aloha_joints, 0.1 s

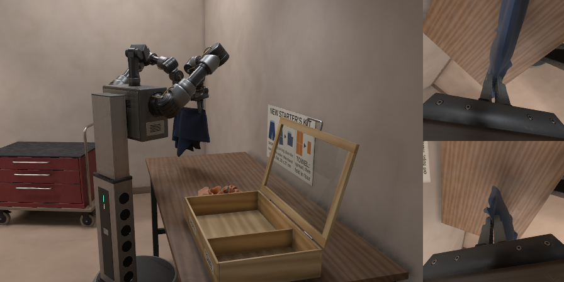R joints 133 15 -106 116 -69 27 102, 453 -97 396, 13 0 -99, -99 1 -13, 5. L joints 132 14 -105 116 -70 27 102, 454 93 396, 14 0 -99, -99 0 -14, 7. Torso joints 792. Base. Camera -1140 -1753 717, 70 68 -22, 70 -71 -1
[2.304, 0.253, -1.841, 2.020, -1.214, 0.470, 1.773, 0.07, 2.316, 0.261, -1.857, 2.030, -1.196, 0.473, 1.780, 0.04, 0.792, 0.000, 0.000, 0.000]

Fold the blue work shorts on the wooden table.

[2.305, 0.256, -1.841, 2.021, -1.214, 0.469, 1.770, 0.04, 2.316, 0.258, -1.858, 2.026, -1.197, 0.474, 1.779, 0.06, 0.792, 0.000, 0.000, -0.091]
